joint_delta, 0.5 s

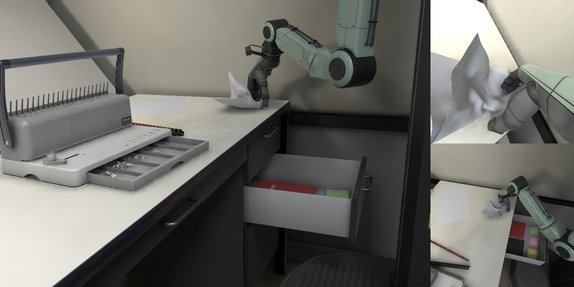R joints 40 -3 115 -6 -82 10, 422 -283 338, -7 8 -99, 63 -77 -11, 85, tips 20 4 149, 27 109 150, 5 108 149, -16 109 146. Torso joints 609. Camera -13 1172 619, 37 -89 -27, -92 -38 -3

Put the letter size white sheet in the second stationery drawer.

R530506493554505404501t500500500i500500500m501503501r501499499
